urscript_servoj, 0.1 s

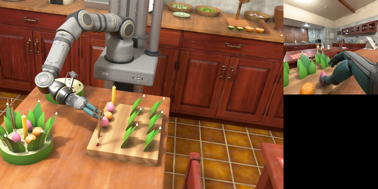R joints 36 69 30 62 52 68 -68, 595 28 92, -20 79 -57, 84 45 32, 40, tips 13 13 105, 18 65 106, 4 66 105. Torso joints 513. Camera 1451 230 678, -87 -6 -49, -12 99 9
servoj([0.6220, 1.2013, 0.5218, 1.0771, 0.9023, 1.1856, -1.1867])
rq_move(129)
set_thumb([0.013, 0.013, 0.105])
set_index([0.018, 0.065, 0.106])
set_middle([0.004, 0.066, 0.105])
set_torso([0.513])

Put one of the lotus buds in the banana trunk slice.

servoj([0.6227, 1.2045, 0.5233, 1.0868, 0.9049, 1.1766, -1.1974])
rq_move(127)
set_thumb([0.013, 0.014, 0.105])
